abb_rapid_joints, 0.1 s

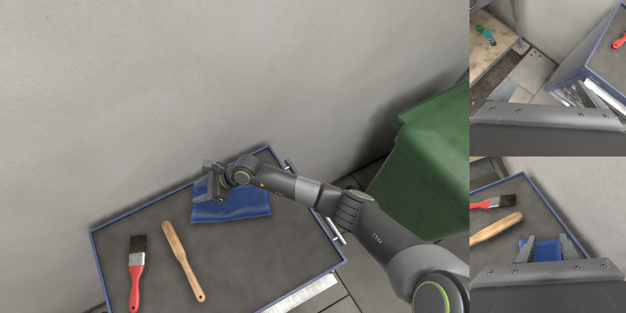R joints 15 38 77 -119 49 -32, 632 -429 1044, 72 25 -65, 33 -95 0, 45. L joints 12 21 103 -145 75 -2, 572 268 1061, 58 -29 -76, -25 -95 17, 110. Torso joints 935. Camera 342 -144 1906, 22 -44 -87, -95 -31 -8
T_ROB_R: MoveAbsJ [15.2,38.0,76.6,-119.0,49.1,-31.7], vmax, fine, tool0;
T_ROB_R: g_MoveTo 44.6;
T_ROB_L: MoveAbsJ [12.0,21.4,103.4,-144.8,75.0,-1.8], vmax, fine, tool0;
T_ROB_L: g_MoveTo 110.0;
Set_torso [935.3];

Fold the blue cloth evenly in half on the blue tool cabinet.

T_ROB_R: MoveAbsJ [16.6,37.2,75.1,-118.7,49.4,-33.6], vmax, fine, tool0;
T_ROB_L: MoveAbsJ [11.8,21.4,103.6,-144.8,75.1,-1.8], vmax, fine, tool0;
